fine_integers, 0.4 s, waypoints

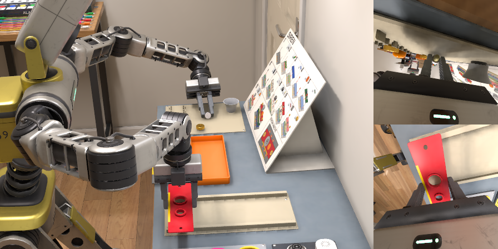R 353 -206 60, 0 0 -100, 100 -6 0, 57. L 480 339 16, 4 -85 -52, 100 4 0, 19. Base. Camera 306 -1413 912, 5 88 -47, 100 -8 -5
35307,-20563,5958,22872,21532,-13,5710,48013,33935,1563,15609,16270,-8746,1869,0,0,0

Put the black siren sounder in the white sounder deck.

35313,-20561,5971,22870,21532,-15,4988,48021,33893,4351,15816,16553,-8606,1213,-10,3,0
